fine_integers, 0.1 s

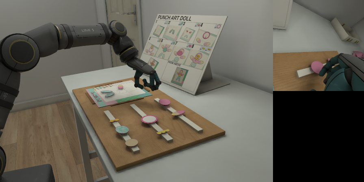R 513 230 838, 0 1 -100, 67 -74 0, 19, tips 14 17 91, 14 61 91, 5 37 62. Camera 334 -497 1129, 18 91 -36, 97 -22 -7
51313,22971,83774,-29280,-11254,-79,1930,1382,1714,9072,1371,6136,9131,541,3673,6195

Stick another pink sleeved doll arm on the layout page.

54060,17029,83552,-30378,-8011,1,1966,1378,1723,9070,1337,6173,9130,542,3674,6206
